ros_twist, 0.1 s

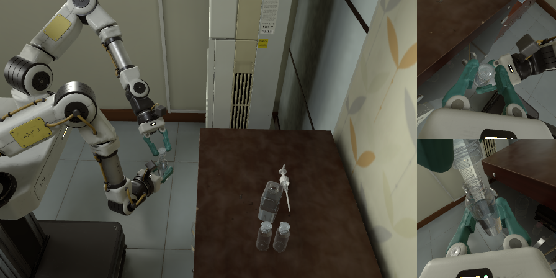R 462 40 9, 49 85 -21, 87 -50 0, 28. L 462 40 98, 41 -68 -61, -86 -51 0, 24. Camera 605 -730 870, 0 73 -69, 100 1 1

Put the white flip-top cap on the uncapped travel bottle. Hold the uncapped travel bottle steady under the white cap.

right_twist: {linear: {x: 0.000, y: 0.000, z: 0.000}, angular: {x: 0.00, y: 0.00, z: 0.00}}
right_gripper: {position: 0.022}
left_twist: {linear: {x: -0.020, y: -0.003, z: -0.028}, angular: {x: 0.00, y: 0.00, z: 0.00}}
left_gripper: {position: 0.014}
